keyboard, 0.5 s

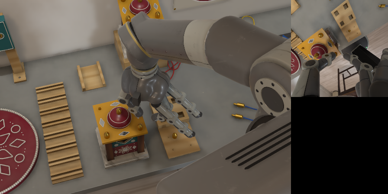R 10 905 583, 4 100 -2, 94 -5 -33, 22, tips 0 -23 176, 30 125 157, 0 22 178, -30 123 159. Base. Camera 1931, 1 82 57, 100 -1 0

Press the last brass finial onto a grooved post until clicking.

> d71 f96 w37 q4 x1
